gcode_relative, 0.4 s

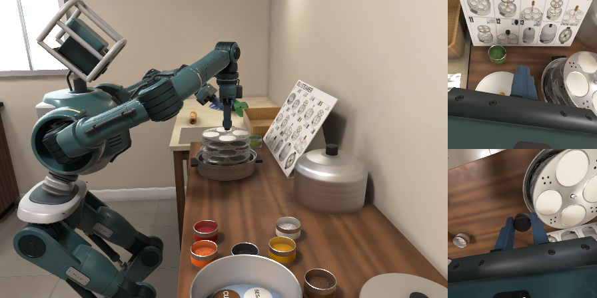R 485 -86 1027, -1 0 -100, 2 100 0, 28. L 498 213 999, 75 -18 -64, -23 -97 0, 0. Base. Camera 423 -1134 1315, 4 94 -34, 100 -5 -2

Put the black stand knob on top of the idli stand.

T1 G91 G1 X4.4 Y83.0 Z-14.9 A0.2 B-0.3 C29.2 S17.6
